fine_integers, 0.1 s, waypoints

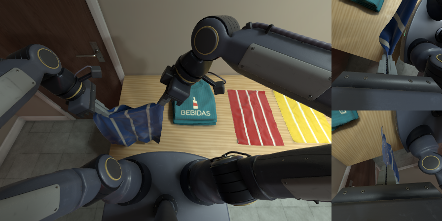R 271 7 1242, 0 44 -90, -98 20 10, 1. L 270 214 1172, 0 -31 -95, -96 -26 8, 3. Base. Head 0 60. Camera 37 0 1591, 50 0 -87, 0 -100 0
27135,740,124208,-17580,22019,5045,141,27041,21376,117226,22939,-17371,2751,265,0,0,0,-16,10520

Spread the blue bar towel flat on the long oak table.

27260,614,123730,-17575,22033,5045,0,27165,20999,115933,22937,-17377,2754,0,22,0,0,120,10520
